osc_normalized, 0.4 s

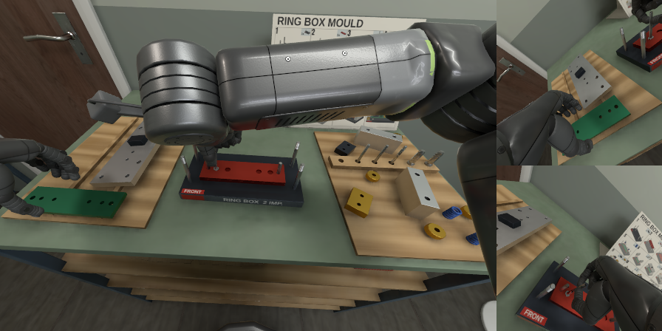R 504 36 70, 8 -1 -100, 99 -15 9, 0, tips 18 36 106, 19 53 108, 7 45 63, -10 43 56, -22 41 51. L 436 319 65, 0 -1 -100, -99 15 -1, 60, tips 15 -9 124, 21 -84 125, 4 -84 125, -12 -85 122, -28 -87 109. Base. Head -4 30. Camera 229 -5 333, 68 -7 -73, -7 -100 2

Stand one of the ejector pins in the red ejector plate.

[-0.001, 0.001, -0.003, 0.000, 0.000, 0.000, 0.94, -0.001, -0.039, 0.007, -0.001, 0.025, 0.007, 0.000, 0.000, 0.000, 0.001, -0.007, 0.001, 0.000, 0.000, 0.000, 0.000, 0.000, 0.000, 0.000, 0.000, 0.000, -0.25, 0.000, 0.000, 0.000, 0.000, 0.000, 0.000, 0.000, 0.000, 0.000, 0.000, 0.000, 0.000, 0.000, 0.000, 0.000, 0.000, 0.000, 0.000, 0.000, 0.000]
